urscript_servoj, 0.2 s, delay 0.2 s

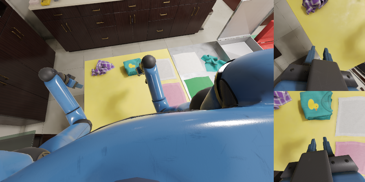R joints -5 3 126 -1 -109 1, 479 -182 1011, 34 2 -94, 7 -100 0, 26. L joints 14 16 106 14 -114 -53, 534 276 996, 18 -18 -97, -72 -70 -1, 30. Torso joints 740. Base. Camera 86 -19 1647, 38 -13 -91, -31 -95 0
servoj([-0.0882, 0.0517, 2.2053, -0.0089, -1.9091, 0.0092]) # right
rq_move(184) # right
servoj([0.2403, 0.2868, 1.8544, 0.2426, -1.9912, -0.9256]) # left
rq_move(173) # left
set_torso([0.740])
set_base([0.000, 0.000, 0.0000])

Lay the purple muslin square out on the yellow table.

servoj([-0.0862, 0.0499, 2.2077, -0.0072, -1.9085, 0.0081]) # right
servoj([0.2386, 0.2856, 1.8575, 0.2409, -1.9922, -0.9245]) # left
set_base([0.007, -0.005, 0.1640])
